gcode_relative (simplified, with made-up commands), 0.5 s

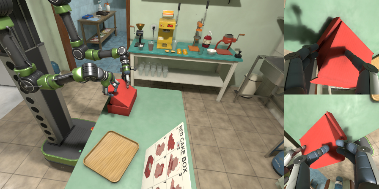R 513 -67 961, 15 23 -96, -51 -82 -27, 16, tips 0 -14 139, 12 19 143, -12 19 143. L 537 126 903, 3 -20 -98, 52 -83 19, 68, tips 0 43 145, 12 -41 147, -12 -42 147. Base. Camera 822 -775 1534, -13 78 -61, 98 20 4

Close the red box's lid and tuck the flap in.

T1 G91 G1 X-50.5 Y86.9 Z2.8 A-13.2 B-24.4 C30.5 S55.3
T2 G91 G1 X-0.4 Y0.5 Z-0.2
